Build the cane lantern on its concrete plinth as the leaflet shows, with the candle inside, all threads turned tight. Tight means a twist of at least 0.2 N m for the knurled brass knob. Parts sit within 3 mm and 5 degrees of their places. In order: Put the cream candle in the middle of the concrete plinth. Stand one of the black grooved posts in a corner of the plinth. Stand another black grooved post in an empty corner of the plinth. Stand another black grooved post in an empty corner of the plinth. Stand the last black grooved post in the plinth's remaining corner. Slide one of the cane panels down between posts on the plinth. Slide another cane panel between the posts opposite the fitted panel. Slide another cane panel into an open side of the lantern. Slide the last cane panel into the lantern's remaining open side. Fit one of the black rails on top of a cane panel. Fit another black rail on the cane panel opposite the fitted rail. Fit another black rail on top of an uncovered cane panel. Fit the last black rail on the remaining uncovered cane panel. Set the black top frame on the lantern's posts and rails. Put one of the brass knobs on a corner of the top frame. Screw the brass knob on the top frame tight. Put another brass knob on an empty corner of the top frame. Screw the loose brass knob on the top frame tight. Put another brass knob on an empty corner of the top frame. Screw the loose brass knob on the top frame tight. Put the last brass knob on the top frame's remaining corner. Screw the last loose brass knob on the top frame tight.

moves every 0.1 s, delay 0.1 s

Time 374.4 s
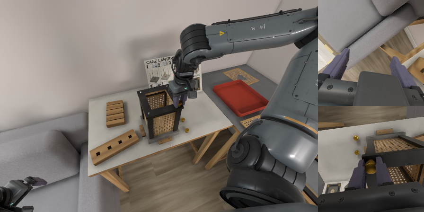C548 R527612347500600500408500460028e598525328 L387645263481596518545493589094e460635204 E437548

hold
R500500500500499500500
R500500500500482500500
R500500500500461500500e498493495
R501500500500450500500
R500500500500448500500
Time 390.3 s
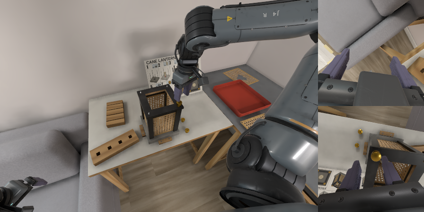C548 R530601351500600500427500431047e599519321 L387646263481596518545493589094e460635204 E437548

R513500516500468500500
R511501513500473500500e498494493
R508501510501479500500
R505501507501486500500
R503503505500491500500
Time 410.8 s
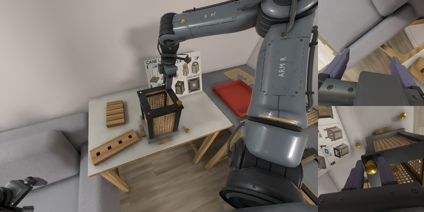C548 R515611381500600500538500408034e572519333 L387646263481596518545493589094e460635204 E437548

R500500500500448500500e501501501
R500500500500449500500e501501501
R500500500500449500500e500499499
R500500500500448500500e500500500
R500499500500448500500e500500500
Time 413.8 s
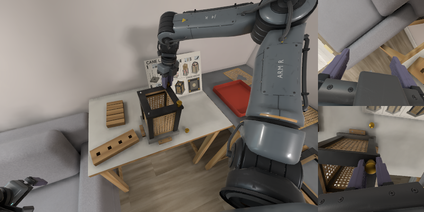C548 R515612381500600500585500552025e575525338 L387646263481596518545493589094e460635204 E437548

R500500500500552500500
R500500500500552500500e499498499
R500500500500552500500
R500500500500551500500e500500500
R500500500500551500500e500499499
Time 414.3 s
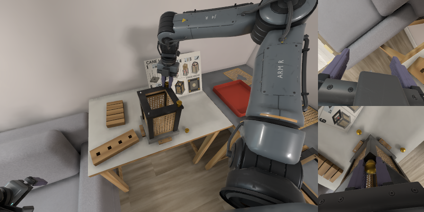C548 R515612381500600500590500457025e575526338 L387646263481596518545493589094e460635204 E437548

R500500500500552500500e500499499
R500500500500552500500e501500500
R501500500500551500500e501499499
R501500500500551500500e501500499
R501500500500552500500e501499499
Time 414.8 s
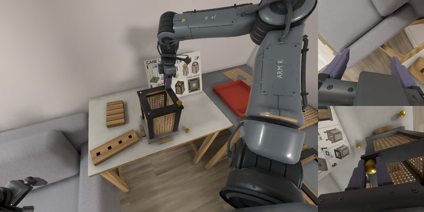C548 R515612381500600500515500401025e575525338 L387646263481596518545493589094e460635204 E437548

R500500500500552500500e501500500
R500500500500552500500e500499499
R501500500500552500500e501500500
R501500500500551500500
R500500500500551500500e502504502
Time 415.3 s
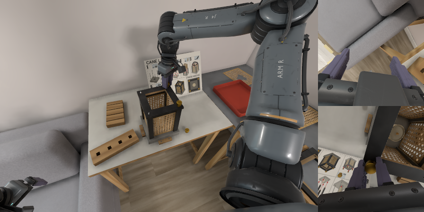C548 R515612381500600500426500433025e575525338 L387646263481596518545493589094e460635204 E437549

R500500500500548500510e500500499
R500500500500531500509
R500500500500513500500
hold
hold
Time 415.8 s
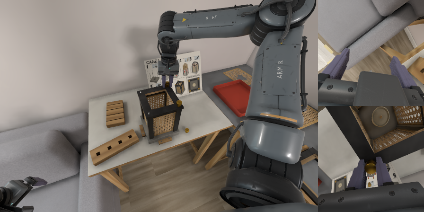C548 R515611381500600500400500495031e576526339 L387645263481596518545493589094e460635204 E437548

hold
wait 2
R500500500500478500500
R500500500500456500500
R500500500500449500500
R500499500500448500500e494486491
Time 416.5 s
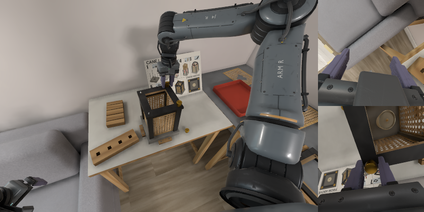C548 R515612381500600500404500472034e575525338 L387646263481596518545493589094e460635204 E437548

R501500500500448500500
R500500499500448500500e496492494
R500500500500448500500e498497497
R500500500500448500500e499499499
R500500500500448500500e499498499
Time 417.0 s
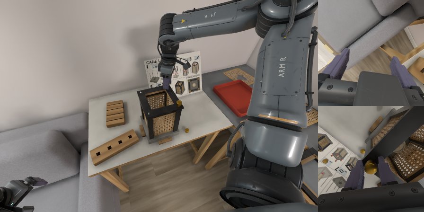C548 R515612381500600500480500402034e572520334 L387646263481596518545493589094e460635204 E437548

R500500500500448500500e501501500
R500500500500449500500
R500500500500449500500e500500500
R500499500501448500500e501500501
R500500500501448500500e502501501
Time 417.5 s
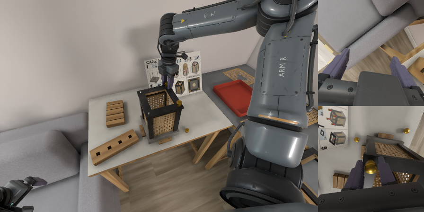C548 R515611381500600500571500429034e572519334 L387645263481596518545493589094e460635204 E437549

R500500500500448500500e501502501
R500500500500448500500e500500500
R500500500500448500500e499499499
R500500500500449500500e499499499
R500500500500448500500e501501501
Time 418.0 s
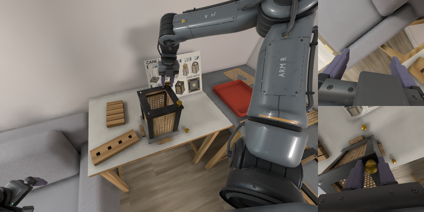C548 R515612381500600500598500521034e572520334 L387646263481596518545493589094e460635204 E437548

R500499500500448500500
R500500500500449500500e500500500
R500500500500449500500e501502501
R500500500500448500500e501502501
R500500500500451500500e500500500
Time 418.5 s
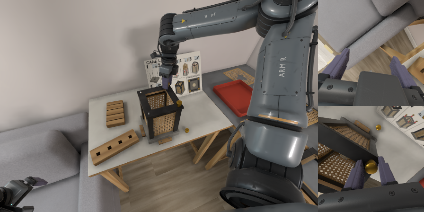C548 R515612381500600500546500589034e572520334 L387646263481596518545493589094e460635204 E437548

R500501500500470500500
hold
R500500500500499500500
R500500500500500500467
hold
hold
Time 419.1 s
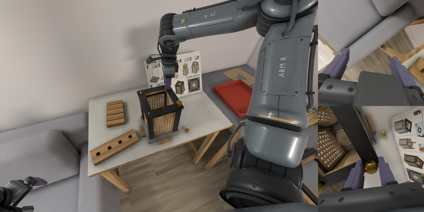C548 R515612381500600500491500600034e572519333 L387646263481596518545493589094e460635204 E437548

hold
hold
hold
R500500500500504500500
R500500500500522500500
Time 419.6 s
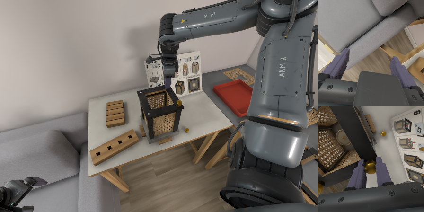C548 R515612381500600500491500600025e572519333 L387646263481596518545493589094e460635204 E437548

R500500500500541500500
R500500500500550500500
R500500500500551500500
R500500500500551500500
R500500500500552500500e503505503
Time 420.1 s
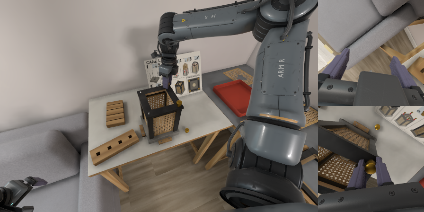C548 R515612381500600500551500586025e574524337 L387646263481596518545493589094e460635204 E437548

R500500500500552500500e501502501
R500500500500551500500e501499499
R500500500500551500500
R500500500500552500500e501500500
R500500500500552500500
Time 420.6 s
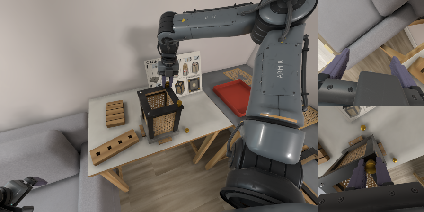C548 R515612381500600500600500496025e575526338 L387646263481596518545493589094e460635204 E437548

R500500500500551500500e501499499
R500500500500552500500e501499499
R500500500500552500500e500498498
R500500500500552500500
R500500500500551500500e500498499
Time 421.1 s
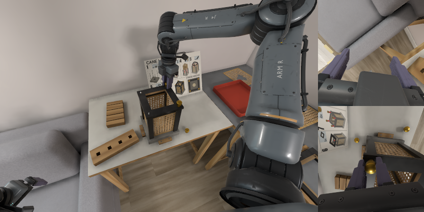C548 R515612381500600500552500415025e575525338 L387646263481596518545493589094e460635204 E437548

R500500500500551500500
R500500500500552500500e500498498
R500500500500552500500
R500500500500552500500e501500500
R500500500500551500500e501499499
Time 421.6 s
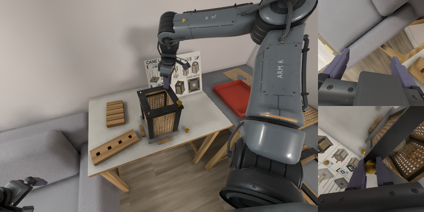C548 R515612381500600500458500409025e575526338 L387646263481596518545493589094e460635204 E437549

R500500500500551500500e501501501
R500500500500552500500e501500500
R500500500500549500510
R500500500500531500509
R500500500500512500500
